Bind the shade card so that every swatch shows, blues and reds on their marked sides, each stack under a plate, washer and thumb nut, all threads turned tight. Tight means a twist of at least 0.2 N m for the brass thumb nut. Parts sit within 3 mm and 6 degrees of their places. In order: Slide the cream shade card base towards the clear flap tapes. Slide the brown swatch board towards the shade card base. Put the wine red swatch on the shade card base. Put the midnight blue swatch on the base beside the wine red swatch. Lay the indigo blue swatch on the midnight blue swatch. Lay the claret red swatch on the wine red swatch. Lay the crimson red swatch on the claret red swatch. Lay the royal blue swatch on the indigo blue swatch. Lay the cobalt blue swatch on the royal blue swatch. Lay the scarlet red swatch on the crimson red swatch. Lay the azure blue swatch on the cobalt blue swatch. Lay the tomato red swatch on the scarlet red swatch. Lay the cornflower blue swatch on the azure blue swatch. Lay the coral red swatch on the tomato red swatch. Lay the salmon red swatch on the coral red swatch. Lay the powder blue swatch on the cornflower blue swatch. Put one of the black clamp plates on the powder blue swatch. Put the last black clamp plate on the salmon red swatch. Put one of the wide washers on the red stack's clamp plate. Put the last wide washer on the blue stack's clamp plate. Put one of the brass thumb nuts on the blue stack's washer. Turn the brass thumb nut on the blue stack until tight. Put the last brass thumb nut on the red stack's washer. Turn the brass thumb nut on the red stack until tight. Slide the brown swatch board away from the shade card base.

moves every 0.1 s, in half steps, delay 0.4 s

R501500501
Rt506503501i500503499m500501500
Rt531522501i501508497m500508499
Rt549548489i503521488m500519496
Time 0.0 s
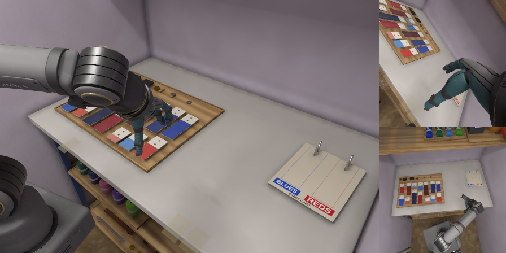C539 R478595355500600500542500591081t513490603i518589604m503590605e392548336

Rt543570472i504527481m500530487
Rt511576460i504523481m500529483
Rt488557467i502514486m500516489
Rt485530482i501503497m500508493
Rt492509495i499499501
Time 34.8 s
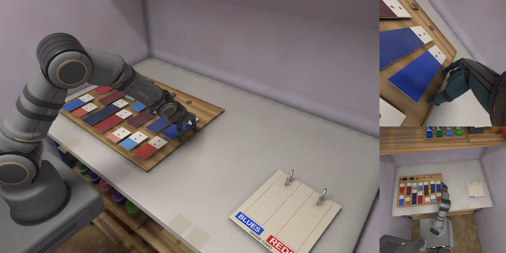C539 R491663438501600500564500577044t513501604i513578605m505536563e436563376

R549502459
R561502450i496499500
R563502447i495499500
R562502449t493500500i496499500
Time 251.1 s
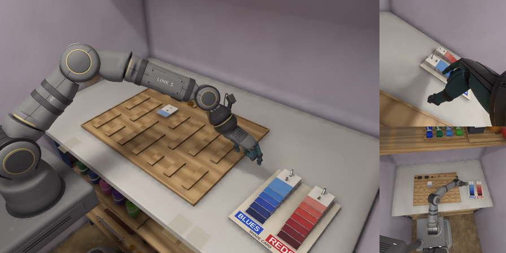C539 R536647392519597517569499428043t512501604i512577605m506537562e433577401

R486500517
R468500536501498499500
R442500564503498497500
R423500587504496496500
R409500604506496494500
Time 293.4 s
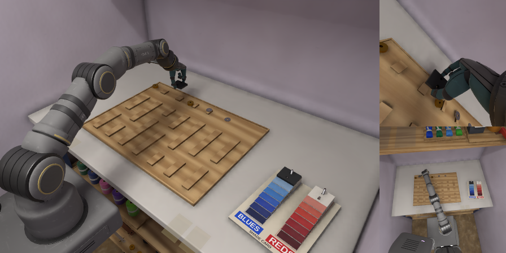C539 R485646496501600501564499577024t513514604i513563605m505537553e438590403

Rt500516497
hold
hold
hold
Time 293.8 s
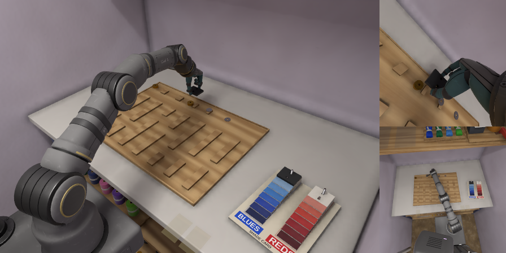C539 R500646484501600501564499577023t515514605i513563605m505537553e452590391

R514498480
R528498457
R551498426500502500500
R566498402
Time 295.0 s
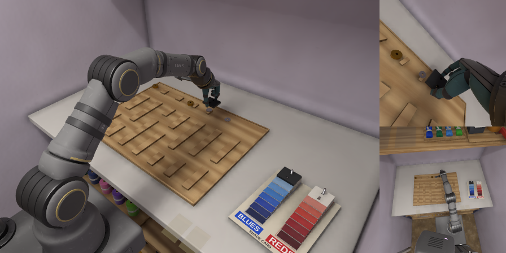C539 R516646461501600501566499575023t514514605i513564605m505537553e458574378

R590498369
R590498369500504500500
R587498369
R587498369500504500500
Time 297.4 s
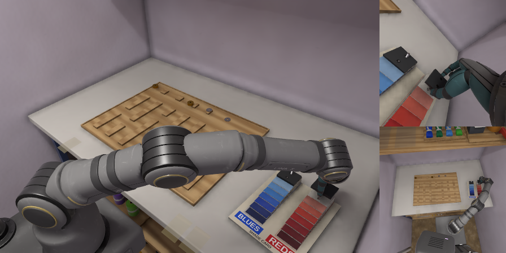C539 R581649365501600501572499570023t514514605i513564605m505537553e489586330

R497500503
hold
hold
hold
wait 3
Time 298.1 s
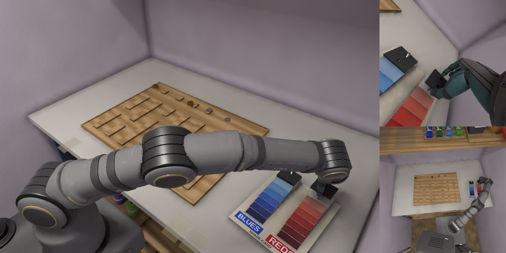C539 R581649365501600500572499570023t514514605i513564605m505537553e489586330

hold
R501500501497500500500
hold
R501504501
R500506500497500500500
R501508499
R500510500
R501508499
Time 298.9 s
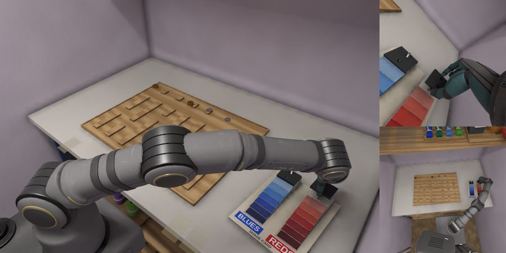C539 R581650365501600500572499570023t514514605i513564605m505537553e489586330

hold
R500504500
hold
R499502501
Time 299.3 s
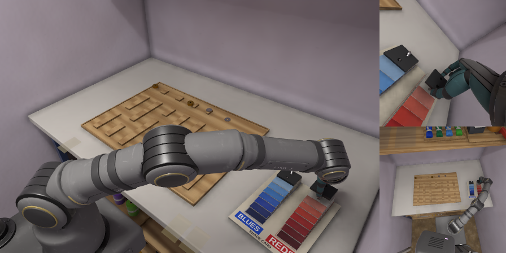C539 R581651365501600499572500570023t514514605i513564605m505537553e489586331

R497502503
R499502501
hold
R500502500
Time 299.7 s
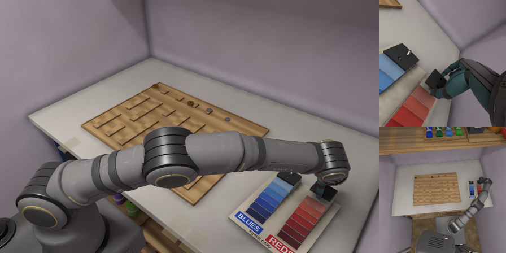C539 R581652365501600498572500570023t514514605i513564605m505537553e489587331

R500504500
hold
Rt500515497
hold
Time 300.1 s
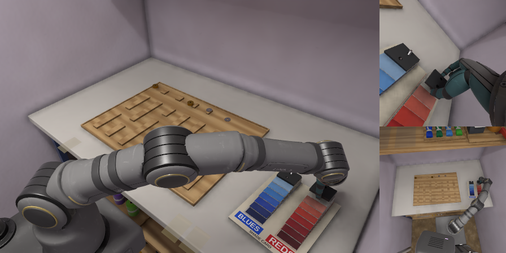C539 R581652365501600498572500570023t514514605i513564605m505537553e489587331

hold
R500502500
R500506500
R500514500
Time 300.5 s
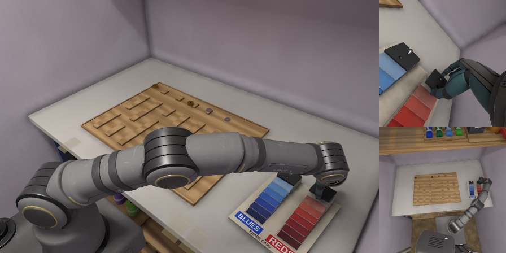C539 R581653365501600498572500570023t514514605i513564605m505537553e489587331

R500518500
R500520500
R500518500
hold
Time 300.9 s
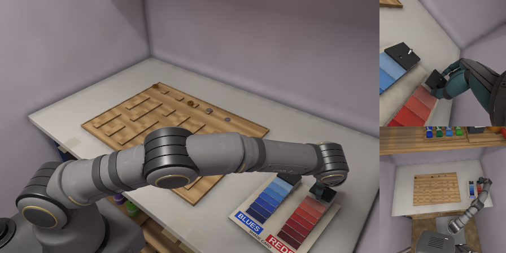C539 R581653365501600498572500570023t513514605i513563605m505537553e489587331

hold
hold
Rt500508499i500492499
Rt500500501i500499500
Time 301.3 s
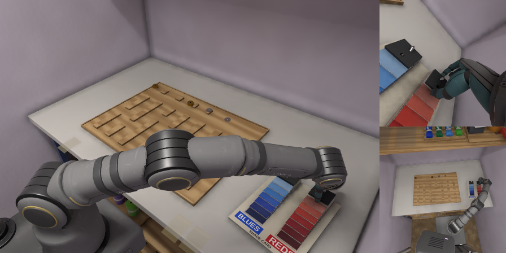C539 R581656365501600498572500570023t513514605i513563605m505537553e490588331

Rt500499500i500501500
Rt500498500i500501500
Rt500497500i500502500
Rt500496500i500502500
Rt500493500i500506500m500499503
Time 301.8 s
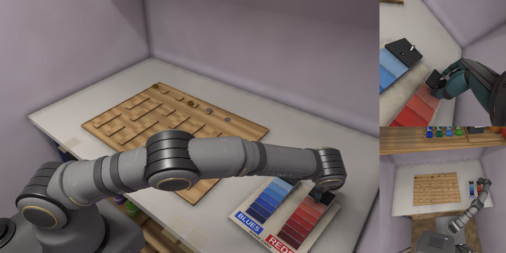C539 R581656365501600498572500570024t513514605i513564606m505537553e490588331

Rt500492500i500504500m500500505
Rm500500505
Rt500494500m500500505
R500494500m500500504
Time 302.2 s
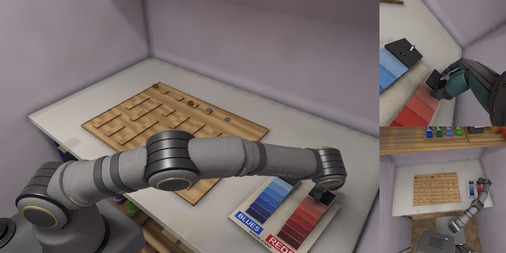C539 R581656365501600498572500570027t513513605i513567606m505537553e490588331

R500476500t500497499m500500504
R500456500
R500440500t500502500
R499444501t500503501
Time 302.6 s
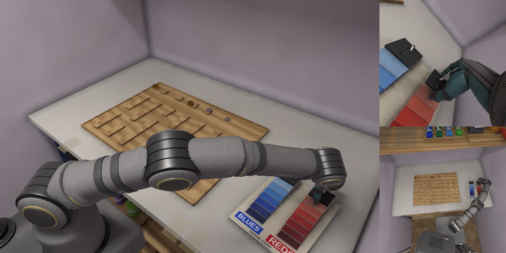C539 R581656365501600498572500570035t513507605i513571606m505537558e490588331

R499462501
Rt500502500
hold
hold
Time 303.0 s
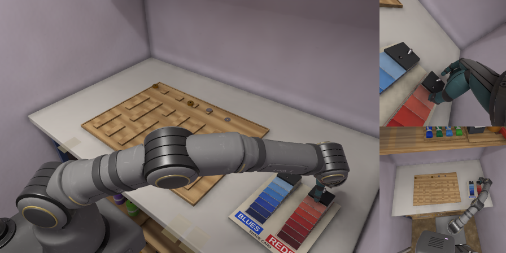C539 R581651365501600498572500570037t513504604i513571606m505537562e489587331

hold
hold
Rt499498500i499503500
Rt499493500i499509500
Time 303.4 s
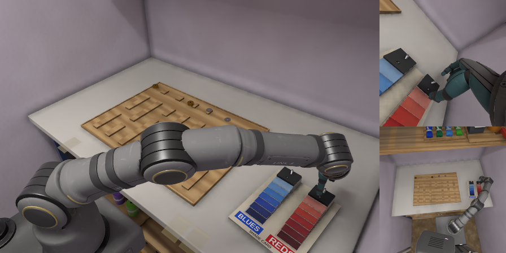C539 R581647365501600498572500570034t513507605i513571606m505537562e488585331

Rt500487500i500514499
Rt500485499i500515498
Rt500488498
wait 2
Rt500499500
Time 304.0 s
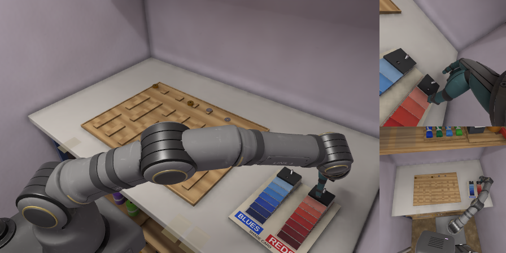C539 R581647365501600498572500570048t513498605i512582605m505537562e488585331

R499498504t500507501i500497501
R490500518t500511498i500492501
R479500541t500515493i500489497
R462500572500502500500t500513488i500488492
R448500598500504500500t500510489i500488487
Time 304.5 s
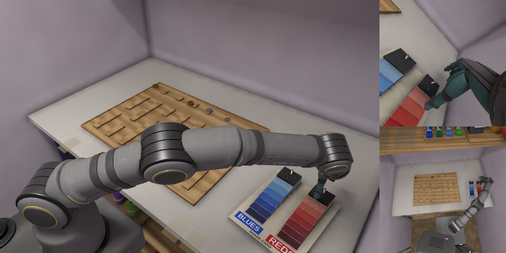C539 R581647365501600498572500570061t512489603i512589604m505537562e488585331

R437500615500506500500t501510493i501490490
R430500625500506500500t500504496i501490494
R427500630501506501500i500497498
R427500633501506501500t500503499i500496499
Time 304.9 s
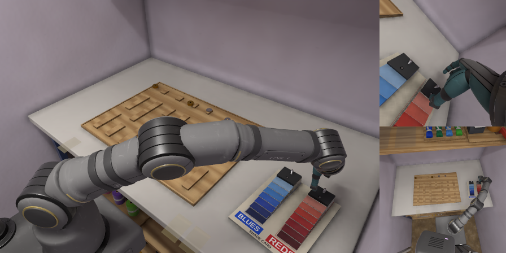C539 R579647370501600498572500570039t512505598i512576602m505537562e487582333

R427500633501506501500
R429502632500506500500t500501500i500498500
R427500633500506500500i500499500
R427500633500506500500t501503500i501495499m500500498
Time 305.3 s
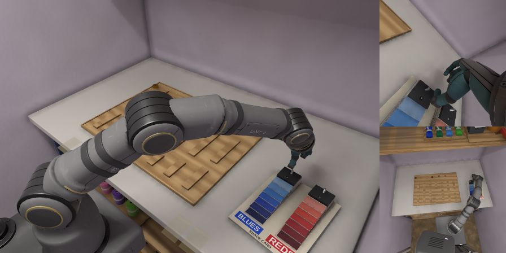C539 R568647388501600498574500567026t513512590i513564592m505537562e482575341

R427500633501506501500t501501500i500499500m500499500
R429500632503506500500t500503500i500497500
R429500632503506500500t500500501i499503500m500500501
R429500632501506499500t500500501i500502500
